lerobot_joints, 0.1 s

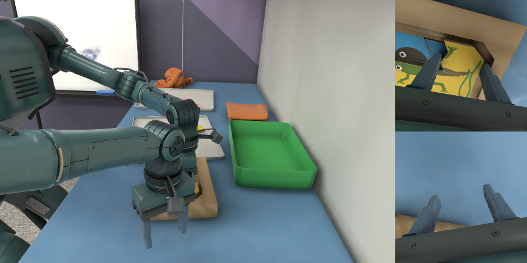R joints 93 58 -108 106 -93 75 110, 440 -280 68, 0 0 -100, -89 -46 0, 66. L joints 68 -9 -75 59 59 -93 65, 493 -99 48, 5 1 -100, 2 -100 0, 60. Torso joints 316. Base. Camera 454 -728 498, 9 90 -42, 100 -9 3
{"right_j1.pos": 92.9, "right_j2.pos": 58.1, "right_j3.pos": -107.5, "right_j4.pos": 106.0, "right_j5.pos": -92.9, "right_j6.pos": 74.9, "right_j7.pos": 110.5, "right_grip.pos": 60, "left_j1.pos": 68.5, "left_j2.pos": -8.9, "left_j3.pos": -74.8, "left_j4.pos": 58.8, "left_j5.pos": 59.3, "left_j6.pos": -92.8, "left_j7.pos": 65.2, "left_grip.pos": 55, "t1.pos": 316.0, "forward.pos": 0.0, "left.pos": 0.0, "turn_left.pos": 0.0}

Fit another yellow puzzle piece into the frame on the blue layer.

{"right_j1.pos": 92.9, "right_j2.pos": 58.1, "right_j3.pos": -107.5, "right_j4.pos": 106.0, "right_j5.pos": -92.9, "right_j6.pos": 74.9, "right_j7.pos": 110.5, "right_grip.pos": 60, "left_j1.pos": 68.4, "left_j2.pos": -9.5, "left_j3.pos": -74.1, "left_j4.pos": 57.0, "left_j5.pos": 60.4, "left_j6.pos": -93.1, "left_j7.pos": 63.9, "left_grip.pos": 47, "t1.pos": 316.0, "forward.pos": 0.0, "left.pos": 0.1, "turn_left.pos": 0.0}
